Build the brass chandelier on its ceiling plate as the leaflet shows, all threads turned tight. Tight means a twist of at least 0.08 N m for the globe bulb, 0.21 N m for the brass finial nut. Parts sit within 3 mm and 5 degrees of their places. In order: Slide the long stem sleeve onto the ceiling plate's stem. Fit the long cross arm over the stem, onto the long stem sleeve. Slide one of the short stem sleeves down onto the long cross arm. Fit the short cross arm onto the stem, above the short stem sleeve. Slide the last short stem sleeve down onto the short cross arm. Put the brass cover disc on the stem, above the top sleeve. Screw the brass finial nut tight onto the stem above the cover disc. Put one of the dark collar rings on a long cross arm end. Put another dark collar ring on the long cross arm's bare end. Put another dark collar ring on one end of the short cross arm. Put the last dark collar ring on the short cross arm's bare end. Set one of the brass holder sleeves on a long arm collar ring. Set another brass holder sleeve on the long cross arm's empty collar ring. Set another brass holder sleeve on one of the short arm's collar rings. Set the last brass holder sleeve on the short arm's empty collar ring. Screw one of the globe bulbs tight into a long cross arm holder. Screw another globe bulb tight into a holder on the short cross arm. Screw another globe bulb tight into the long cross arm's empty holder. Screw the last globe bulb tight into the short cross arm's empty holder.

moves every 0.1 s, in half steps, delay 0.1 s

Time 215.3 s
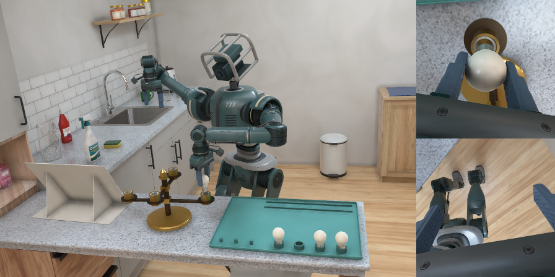C519 R421625763500600499430501571110e417595835 L479687658500600500446500416043e553635647

L500510500
L500514500
L500520500
L500522500
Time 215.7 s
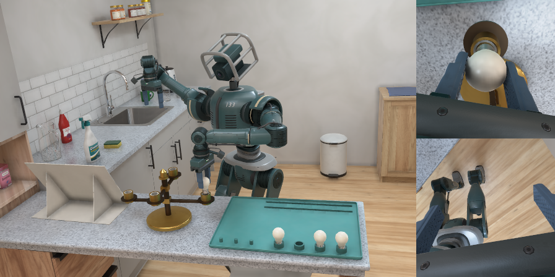C519 R421625763500600499430501571110e417595835 L479690658500600500446500416043e553637647

L500520500
L500514500
hold
hold
